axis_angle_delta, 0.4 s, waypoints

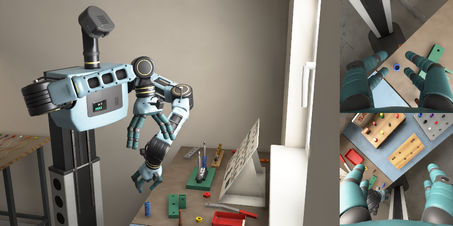R 513 -200 1192, 16 -6 -98, -34 -94 0, 112, tips 19 -66 131, 19 66 131, -19 66 131, -19 -66 131. L 315 -8 911, -49 21 -85, 39 92 0, 32, tips 18 24 131, 19 -24 131, -19 -24 131, -19 23 131. Base. Camera 1229 -1064 1581, -58 77 -26, 81 59 -2

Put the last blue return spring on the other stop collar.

right position: 0.0 0.0 0.0; rotation: -0.50 -0.86 -0.03 0.1; thumb: 0.0 0.0 0.0; index: 0.0 0.0 0.0; middle: 0.0 0.0 0.0; ring: 0.0 0.0 0.0
left position: -0.5 0.4 -6.5; index: 0.0 0.0 0.0; middle: 0.0 0.0 0.0; ring: 0.0 0.0 0.0
base: 0.0 0.0 0.0
